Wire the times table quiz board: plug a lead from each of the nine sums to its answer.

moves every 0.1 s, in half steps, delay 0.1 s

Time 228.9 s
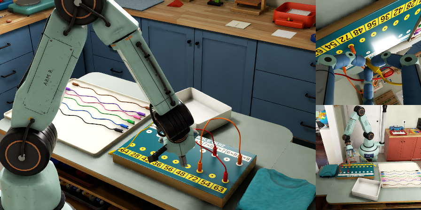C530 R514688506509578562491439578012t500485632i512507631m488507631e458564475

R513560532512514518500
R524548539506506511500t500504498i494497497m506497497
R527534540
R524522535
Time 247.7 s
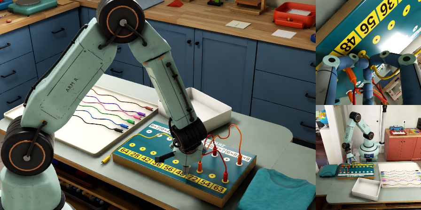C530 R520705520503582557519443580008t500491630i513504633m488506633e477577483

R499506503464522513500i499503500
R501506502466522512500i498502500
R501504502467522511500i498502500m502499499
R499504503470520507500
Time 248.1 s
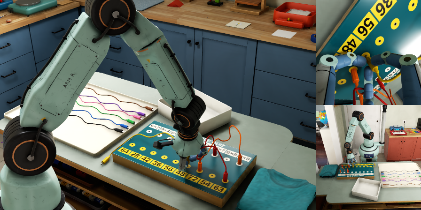C530 R520707519501594533537469588012t500487633i513506633m487508634e471574488

R499506503470520507500m503498498
R499506503470520507500i497501499
R498506501471520505500m504498498
R498506501476516502500m504498498
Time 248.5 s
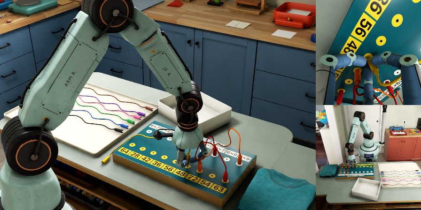C530 R520707519500599511551490586013t500487633i513507633m487507633e469575493

R500506500483512502500i496500499
R499504498489508501500i496500498m505498497
hold
Ri495500498m505498497
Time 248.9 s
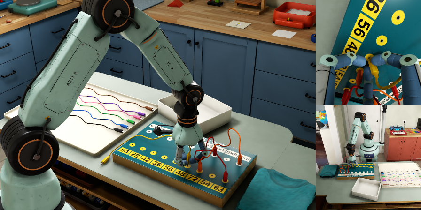C530 R520708519501600500557500582012t500487633i513507633m487507633e469576497

R499502498501500502500
Rm506498497
Ri494499497
Rm506498497
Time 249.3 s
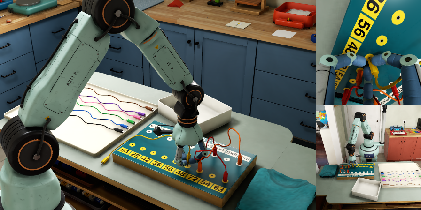C530 R520708519500600500557500582012t500487633i513508633m487507633e469576497

R497502495i493499497
R498502492
Rm507498497
R500504500i492498496
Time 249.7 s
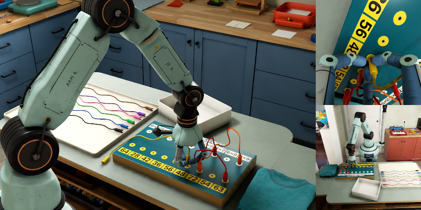C530 R519708519500600500557500582012t500487633i513508634m487507633e469576496

R499504498
R497504495
R498506496i491497495m508499496
R501506502
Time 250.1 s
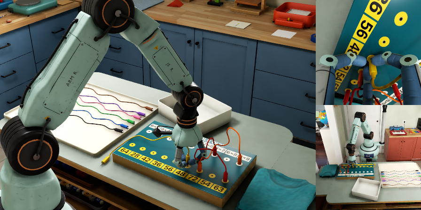C530 R519708518500600500557500582012t500487633i513508634m487506633e469576496

R502504499
R500504496m508500496
R499504498i490497494m509501496
R501504502
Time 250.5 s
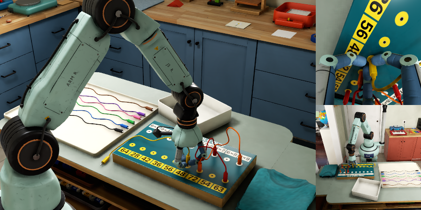C530 R519709518500600500557500582012t500487633i513507634m487505633e469576497

Ri490496494
Ri489496494
Rm509502496
Ri488497493
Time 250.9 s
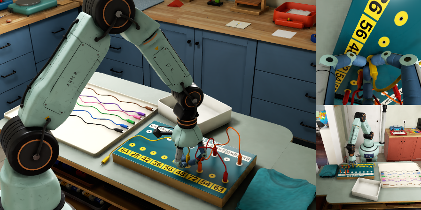C530 R519709518500600500557500582012t500487633i513507633m488505633e470577497

Rm510502496
Rm510502496
R500502500
R501500502i487497492m510503496
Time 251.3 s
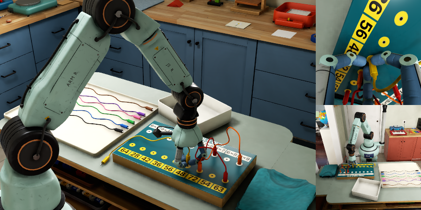C530 R519709518500600500557500582012t500487633i513506634m487506633e470577497

R502502504
Ri487498492m511502496
R499504498m510499495
R498502496i503502502m500499500
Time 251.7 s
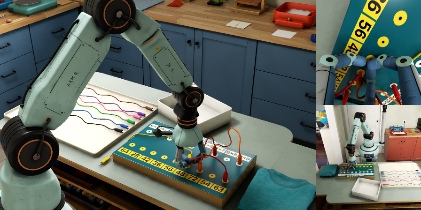C530 R519709519500600500557500582004t500487633i505504628m494510631e470577497

R500502500i506503504m496497501
Ri506503504m495496501
R499502498i504502503m495497501
R498502496m496498501
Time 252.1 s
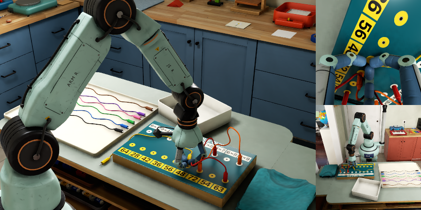C530 R519710519500600500557500582009t500487633i510506632m490507632e470577497

R500502500
R504502503
hold
hold
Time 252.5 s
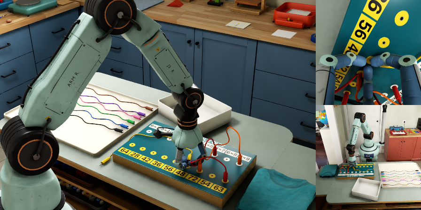C530 R520710519500600500557500582010t500487633i511507632m488506632e470577497

hold
R500494500t500491500i509505500m491505500
R500484500t500488500i511506500m487507500
R499464498m486508500
R499444498m489506500
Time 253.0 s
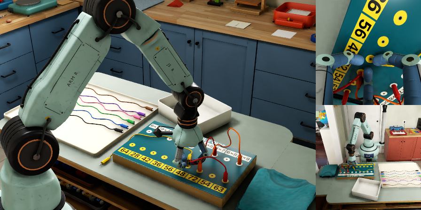C530 R520708519500600500557500582024t500480633i517510632m482509632e469576497

R500424500
R498408501m499501500
R498404501m504498500
R500402500m506498500
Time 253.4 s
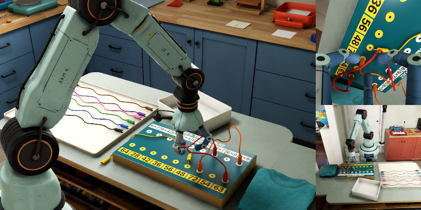C530 R520692519500600500557500582038t500475633i521513633m472515632e461569492

R500402500m505498500
R500410500
R500432500
R501456502
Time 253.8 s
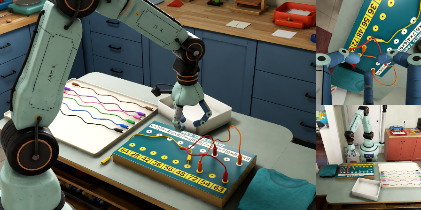C530 R519671519500600500557500582034t500475633i522513633m478513632e450563487

R501480502
hold
hold
R504504516492492502500t500503500i497498500m503498500
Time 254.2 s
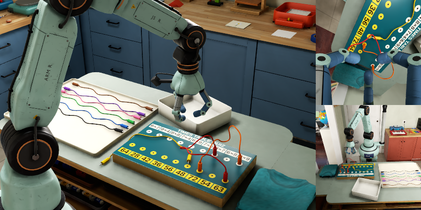C530 R520665519500600500557500582034t500475633i522513633m478513632e448562486

R506508536482484505500t500504500i496497500m504498500
R512514564467472511500t500504500i496498500m504498500
R518518586456462515500t500500499i498499499m501499499
R519526592453460519500t500503498i495497497m505497497
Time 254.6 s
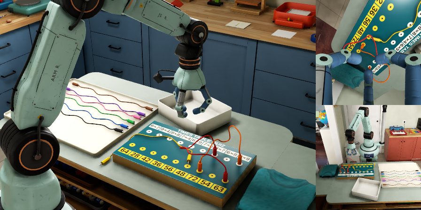C530 R521666526496599486546514587027t500478633i518510633m482511632e455567493

R516538587457464521500t500500499i498499499m502499499
R510556560468474517500t500504498i495497497m505497497
R506574531481484511500t500499501i502501502m498501502
R502586508t500502500i498499500m502499500
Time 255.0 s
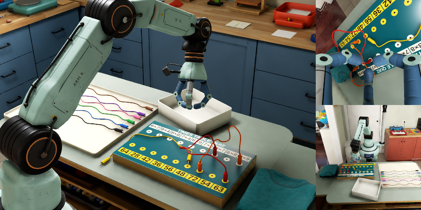C530 R524674543491589455519546586020t500480631i515509631m485509630e469588514

R500590496t500499502i503502503m497502503
R499588489500500500500i502501501
R498584488
R497570481
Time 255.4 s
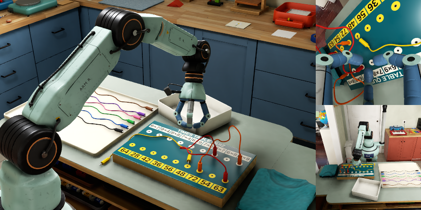C530 R524694543490586451516550585022t500480632i516509632m484510632e474597520

R494554472
R492534461
R492518456
R491506455
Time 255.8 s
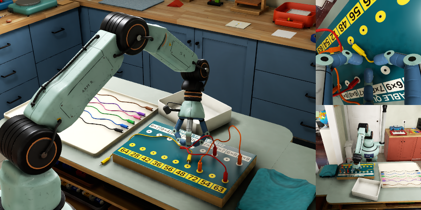C530 R523706537490587451516550585024t500480633i517510632m483510633e476599520

R490502457
R493502467
R496500480
R499500489
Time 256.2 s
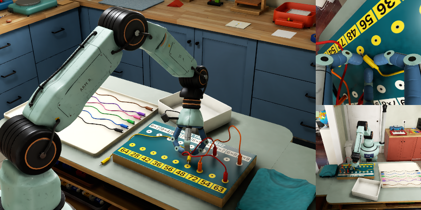C530 R521707528491587451516550585024t500480633i517510632m483510633e476595516

hold
hold
hold
R501500502
R505502504
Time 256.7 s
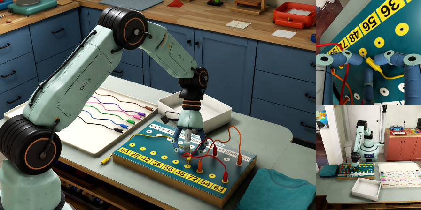C530 R521707527491587451516550585024t500480633i517510632m483510633e476594515

R507506505499502498500
R506508503
R504508503
R501508502
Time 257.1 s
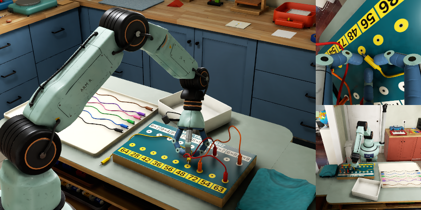C530 R522708527491586451517550585024t500480633i517510632m483510633e476596516

R500508500
R500508500
R500506500
R500506500
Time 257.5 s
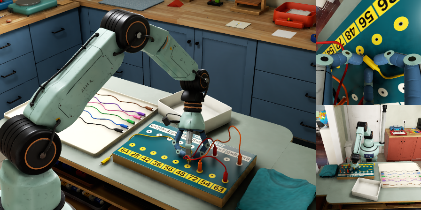C530 R522710527491586451517550585024t500480633i517510632m483510633e477597517

R500508500
R500508500
R500498500
Ri501502501
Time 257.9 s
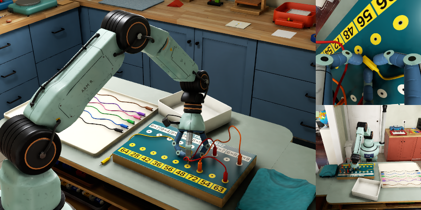C530 R522711528491587451517550585023t500480633i517508632m483509632e477598517

R499500498
Ri500501500
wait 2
R500502500t500501499i499499499m501499499
Rt500503498i497498498m504498498
R500502500m504498498
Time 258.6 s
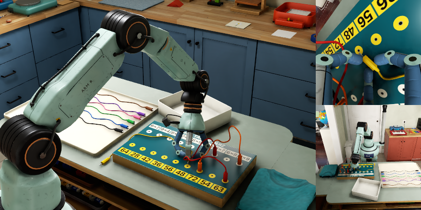C530 R522711528491587451517550585024t500480633i517510632m483510632e477597517

hold
Rt500501500i498499500
Rt500503502i498499502m502499502
Ri498499502
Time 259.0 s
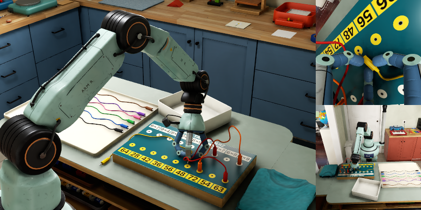C530 R522711528491587451517550585017t500483631i514508631m486508631e477598517

Rt500500501i500500501m500500501
Rt500502499i497498498m503498498
Rt500503499i496498498m504498498
Rt500503499
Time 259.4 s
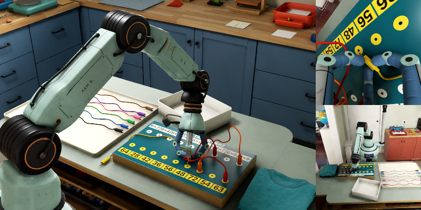C530 R522711528491586451517550585014t500485632i513507632m487507632e477597517

hold
R500498500
R500494500i496498498m504498498
R499488498t500501500
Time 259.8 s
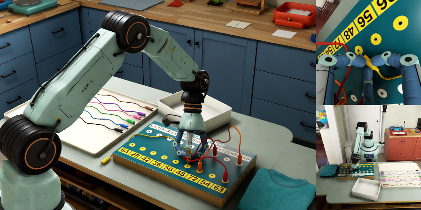C530 R522711528491586451517550585012t500487631i513507632m488507632e477597517

R499482498
R500482500
R501484502
hold
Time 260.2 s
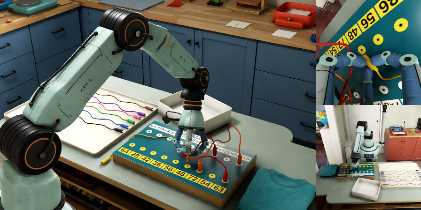C530 R522707527491587451517550585011t500487631i513506632m488506633e476595516

hold
Ri497500499m503500499
Rt500500501
R500498500i496499498m504499498
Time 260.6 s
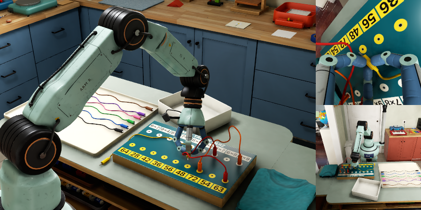C530 R522706528491587451517550585011t500487631i513506632m488506633e476595516

R501496506t500503499i493497496m507497496
R503494514
R505488527t500503498i492497495m508497495
R507480537t500502499
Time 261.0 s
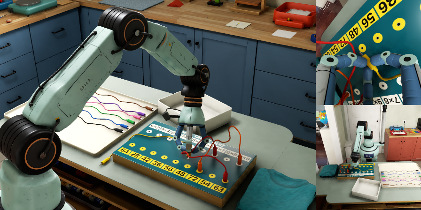C530 R522705529491586451517550585009t500489631i513505633m488505633e476595516

R504470545502500499500m508497495
R502456549506500499500
R494436544511502499500
R487418539514502497500
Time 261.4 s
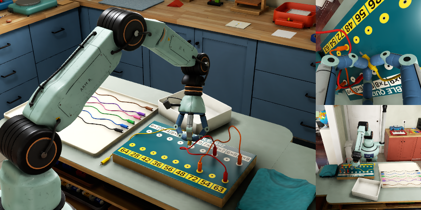C530 R523699539491588452517548586008t500491630i513505633m487505633e474596518

R480400534518502495500
R473388531520504496500
R470382528523506496500
R472380529525506495500
